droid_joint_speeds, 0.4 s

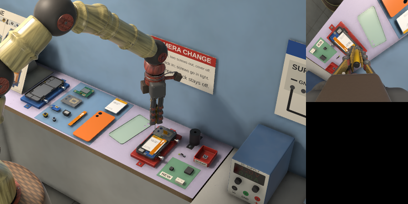R joints 13 23 29 81 1 47 -159, 643 -133 105, 1 0 -100, 56 83 1, 15. Torso joints 248. Camera -438 -1000 1280, 61 49 -62, 63 -78 0

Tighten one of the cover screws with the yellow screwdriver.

[0.00, 0.01, -0.01, 0.01, 0.00, 0.00, 1.04, 1.00, 0.000]
